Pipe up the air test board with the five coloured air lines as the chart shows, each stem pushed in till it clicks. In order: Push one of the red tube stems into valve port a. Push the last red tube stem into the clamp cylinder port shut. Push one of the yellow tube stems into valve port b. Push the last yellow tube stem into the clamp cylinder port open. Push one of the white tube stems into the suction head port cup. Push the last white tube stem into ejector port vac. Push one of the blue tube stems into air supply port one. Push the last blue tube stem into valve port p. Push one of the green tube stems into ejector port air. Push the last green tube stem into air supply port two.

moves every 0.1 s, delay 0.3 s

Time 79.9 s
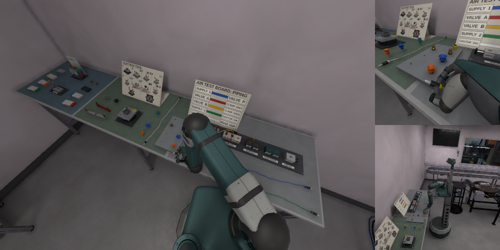C555 R481724349437577512519501598000t518537605i520558607m506545562e508600320 E518555

R506464518511491488500i501491495
R507464517511492488500t502509495m500499501
R509465517511492487500i502491495
R512467517512493486500
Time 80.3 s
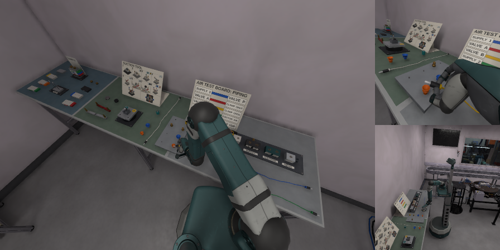C555 R484708357449584517505483598001t517536606i518558607m506546562e512584318 E518555

R515468517512493486500
R518469516511494486500
R520470516511495486500
R521471516511495485500
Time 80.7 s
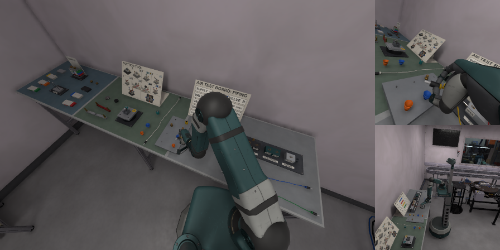C555 R489694364464589527489467594001t518536605i519558607m506545563e518571315 E518555

R522472517510495485500t501510495i501490494
R523474516510496485500
R523476516510496485500i502490495
R523479516510496484500
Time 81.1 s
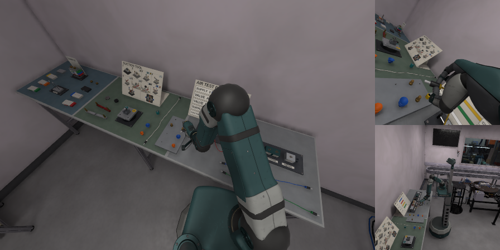C555 R498681371480590539474457586001t518536605i519558607m506545563e525561310 E518555

R523484516510496484500
R522493517510497484500t501512494i502488493
R522502517509497484500t501514493i502486492
R522513517508497483500t502516491i502484490
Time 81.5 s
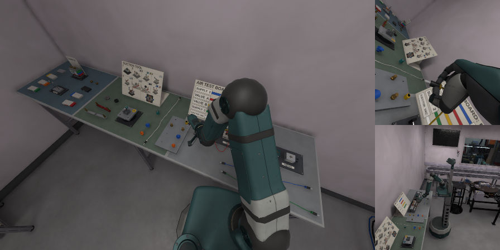C555 R508672378498586551458453578001t518536605i519558607m506545563e531555307 E518555

R521519518509497483500t502515492i501485491
R521525518509497483500t501512494i502488493
R521527518508498483500t501510496i502490495m500500499
R521529518508498483500t500509496i501491495
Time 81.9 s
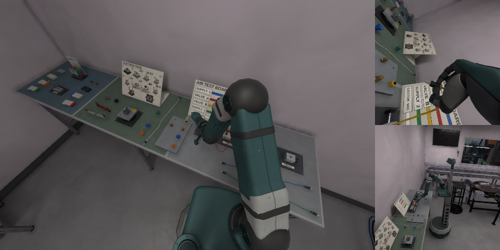C555 R517674386515577562444456570000t518536605i518557607m506545563e534558310 E518555

R519528519508498483500t501511495i501489494
R518527521507498482500t501513493i502487493m500500501
R517526522507498482500t502516491i503486491
R516526523507498483500t502517490i502484489
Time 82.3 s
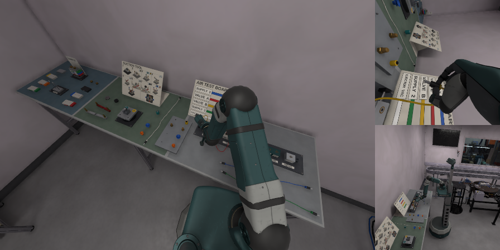C555 R526685394531564571431464563001t518535606i518558607m506545562e536571320 E518555

R513525523506498484500t503519489i500482488
R510524519505499487500t504520488i503482487
R507521513503499491500t503520488
R504513506502500496500
